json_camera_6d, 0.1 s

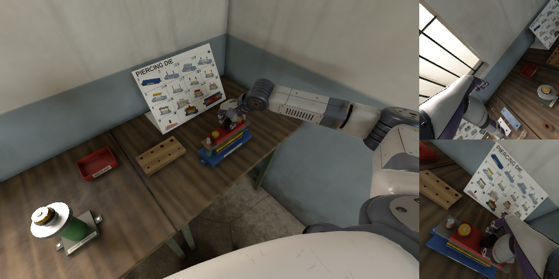R 72 -60 729, 1 64 77, -64 -59 50, 20, tips 14 29 124, 24 63 126, 6 63 125, -10 41 57, -22 41 51. L -590 61 128, 0 63 77, 35 72 -60, 96, tips 15 12 123, 21 -106 124, 4 -106 125, -13 -107 122, -28 -104 102. Base. Head -20 51. Camera 1517, 0 -63 -77
{"right": {"position": [0.072, -0.060, 0.729], "rotation": [-0.770, 0.494, -0.403, -0.637, -0.589, 0.497], "gripper": 0.020, "thumb": [0.014, 0.029, 0.124], "index": [0.024, 0.063, 0.126], "middle": [0.006, 0.063, 0.125], "ring": [-0.010, 0.041, 0.057], "little": [-0.022, 0.041, 0.051]}, "left": {"position": [-0.590, 0.061, 0.128], "rotation": [0.938, -0.268, 0.220, 0.346, 0.725, -0.595], "gripper": 0.096, "thumb": [0.015, 0.012, 0.123], "index": [0.021, -0.106, 0.124], "middle": [0.004, -0.106, 0.125], "ring": [-0.013, -0.107, 0.122], "little": [-0.028, -0.104, 0.102]}, "base": [0.000, 0.000, 0.000], "head": [-0.354, 0.883]}

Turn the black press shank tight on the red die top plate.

{"right": {"position": [0.071, -0.060, 0.729], "rotation": [-0.972, 0.186, -0.144, -0.235, -0.750, 0.618], "gripper": 0.005, "thumb": [0.017, 0.043, 0.120], "index": [0.022, 0.054, 0.124], "middle": [0.006, 0.058, 0.123], "ring": [-0.011, 0.042, 0.056], "little": [-0.021, 0.041, 0.052]}, "left": {"position": [-0.591, 0.062, 0.128], "rotation": [0.938, -0.268, 0.220, 0.346, 0.725, -0.596], "gripper": 0.096, "thumb": [0.015, 0.012, 0.123], "index": [0.021, -0.106, 0.124], "middle": [0.004, -0.106, 0.125], "ring": [-0.013, -0.107, 0.122], "little": [-0.028, -0.104, 0.102]}, "base": [0.000, 0.000, 0.000], "head": [-0.353, 0.883]}
